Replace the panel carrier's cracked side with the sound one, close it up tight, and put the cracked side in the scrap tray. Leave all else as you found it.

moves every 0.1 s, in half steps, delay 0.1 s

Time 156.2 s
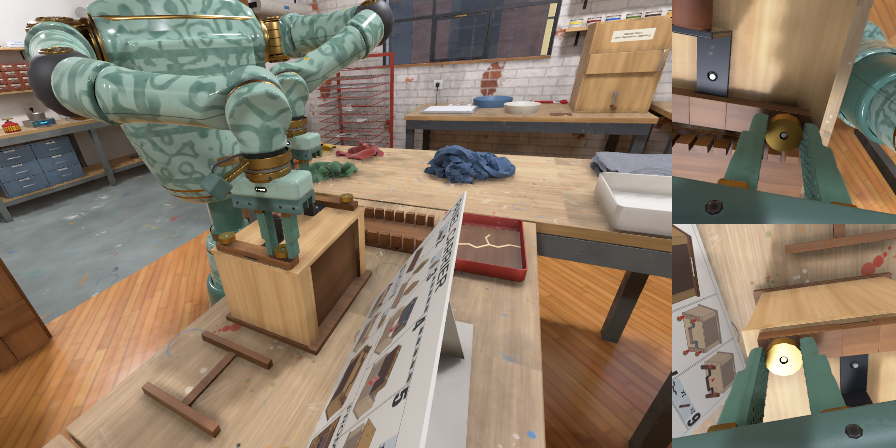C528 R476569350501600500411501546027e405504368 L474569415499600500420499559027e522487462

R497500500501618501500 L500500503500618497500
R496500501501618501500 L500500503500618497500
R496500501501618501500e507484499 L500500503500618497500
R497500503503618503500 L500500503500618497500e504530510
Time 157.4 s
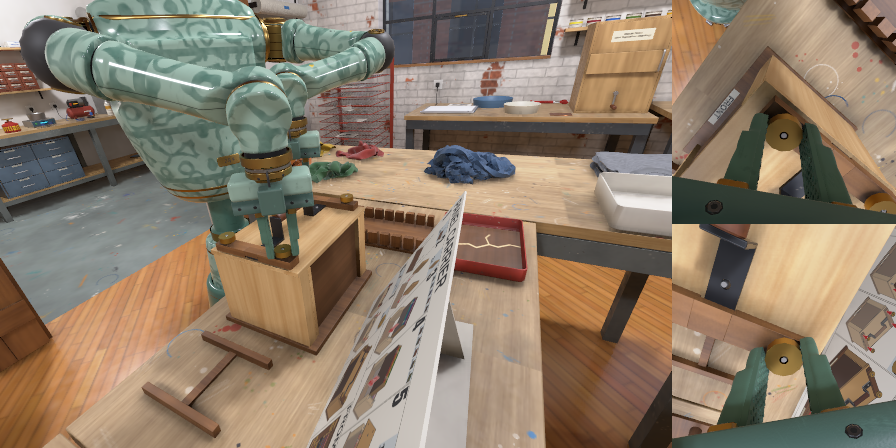C528 R476569350501600499600499507027e407495368 L474569415500600500600500491027e523501466

R496502504500610503500 L500500503501610499500
R497502503501568501500 L500500503501570499500
R497502503501518501511 L500500503501520499511
R497502503501456501500e504504501 L500500503500456500500
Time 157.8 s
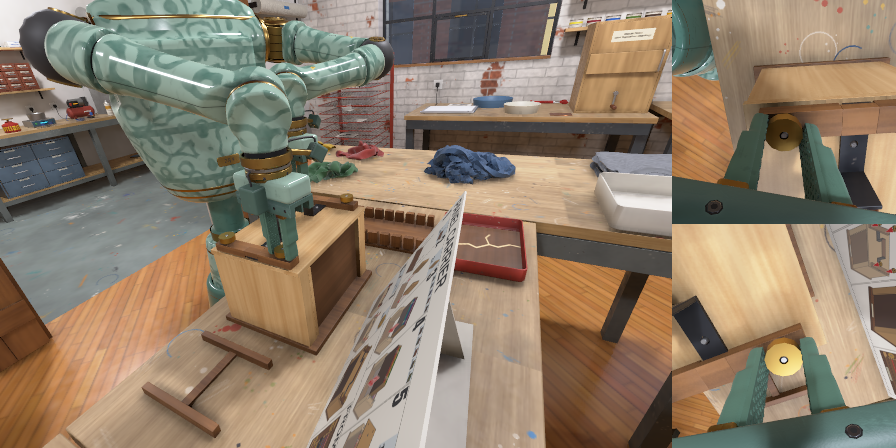C528 R476569350501600499579499439027e408493368 L474569415500600500569501428027e523505467

R497502503501408501500 L499500501500408500500
R500498503500386500500 L499500501500386500500
R499498501500380500500 L499500501500382500500
R500498500500382500500e494510500 L499498501500382500500
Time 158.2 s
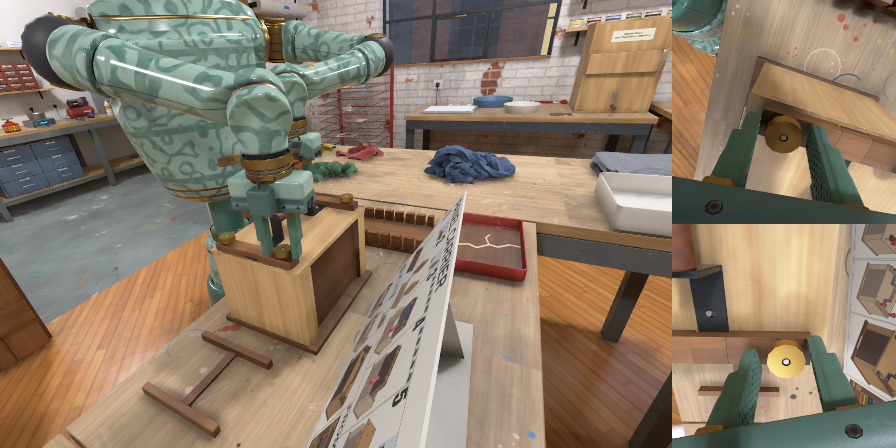C528 R476569350500600499599500488038e407495368 L474570415500600500596501473038e523502466

R500498500501382499500 L500498500500382500500
R501500501501382499500 L500498500500384500500
R500500500500382497500 L499498499500384500500
R500498500499382499500 L497500500500382500500
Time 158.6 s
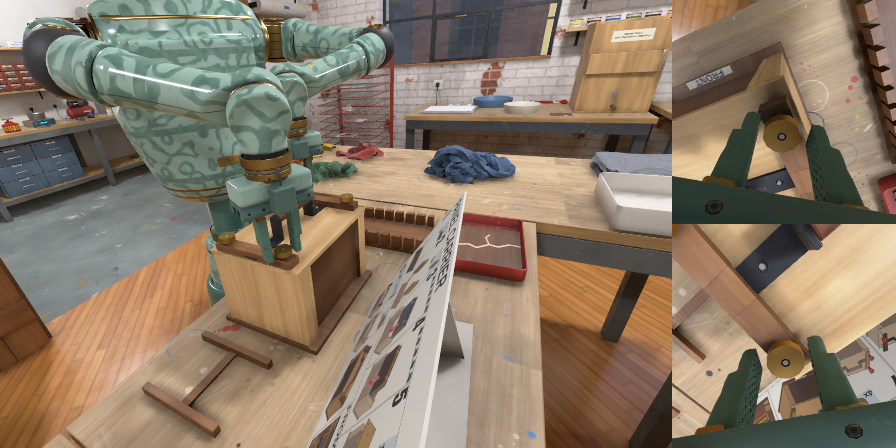C528 R476569350500600500574500568038e406498368 L474570415500600500583500555038e523498465

R499498501499382499500e499508499 L499500501500380500500
R500498503500384500500 L500498503499382501500
R500500503500382500500 L500498500499384501500
R500500500500382500500 L500500500500384500500
